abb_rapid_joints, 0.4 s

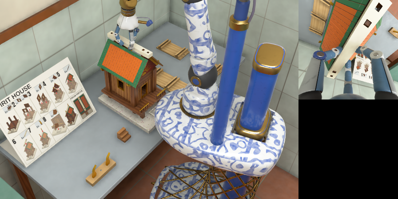R joints 12 7 -6 110 4 62 -93, 427 -109 356, 2 4 -100, 30 95 4, 37, tips 0 -26 148, 23 13 147, -24 13 148. Torso joints 573. Base. Camera -195 1132 1408, 27 -65 -71, -92 -39 0
MoveAbsJ [12.4,6.9,-6.4,110.4,3.8,62.3,-93.0], vmax, fine, tool0;
g_MoveTo 36.9;
Set_thumb [0.0,-25.6,148.1];
Set_index [23.3,13.0,147.4];
Set_middle [-23.8,13.1,147.6];
Set_torso [572.6];
Set_base [0.0,0.0,0.0];

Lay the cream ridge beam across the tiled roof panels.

MoveAbsJ [12.5,6.9,-6.4,110.6,3.9,62.0,-93.1], vmax, fine, tool0;
g_MoveTo 21.9;
Set_thumb [0.0,-5.4,140.2];
Set_index [19.8,6.2,144.8];
Set_middle [-20.2,5.3,144.9];
Set_base [0.0,-0.1,0.0];
